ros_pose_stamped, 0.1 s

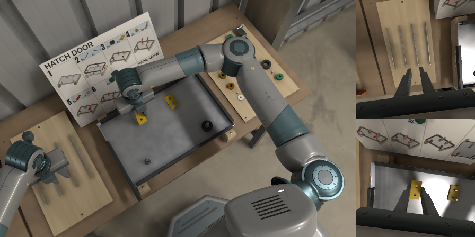R 594 38 79, -1 0 -100, 0 -100 0, 31. L 518 371 136, 0 0 -100, 0 -100 0, 26. Base. Camera 138 155 1169, 31 -20 -93, -53 -85 0
right_pose: {position: {x: 0.5938, y: 0.0382, z: 0.0785}, orientation: {x: -1.000, y: -0.002, z: 0.003, w: 0.000}}
right_gripper: {position: 0.0308}
left_pose: {position: {x: 0.5185, y: 0.3706, z: 0.1362}, orientation: {x: 1.000, y: 0.001, z: 0.001, w: 0.001}}
left_gripper: {position: 0.0258}
base: {forward: 0.0000, left: 0.0000, turn_left: 0.000}

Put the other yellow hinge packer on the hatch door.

right_pose: {position: {x: 0.5936, y: 0.0391, z: 0.0764}, orientation: {x: -1.000, y: -0.002, z: 0.003, w: 0.000}}
right_gripper: {position: 0.0003}
left_pose: {position: {x: 0.5186, y: 0.3707, z: 0.1361}, orientation: {x: 1.000, y: 0.001, z: 0.001, w: 0.001}}
base: {forward: 0.0000, left: -0.0001, turn_left: 0.000}
